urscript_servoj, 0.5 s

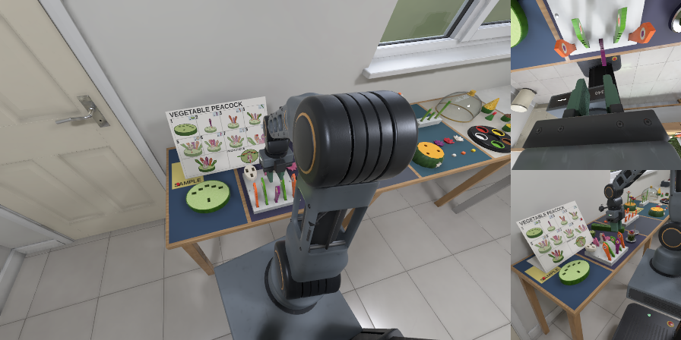R joints 16 4 129 -1 55 -8, 353 -86 959, -13 2 -99, -12 -99 -1, 26. Torso joints 474. Base. Head -24 52. Camera 10 136 1496, 57 -25 -78, -40 -92 0
servoj([0.2757, 0.0730, 2.2468, -0.0177, 0.9579, -0.1406])
rq_move(185)
set_torso([0.474])
set_base([0.000, 0.000, 0.0000])
set_head([-0.4105, 0.8999])

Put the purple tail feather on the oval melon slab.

servoj([0.3062, 0.1483, 2.2501, -0.0349, 0.8732, -0.1590])
set_base([0.000, 0.000, 0.0005])
set_head([-0.4078, 0.8988])
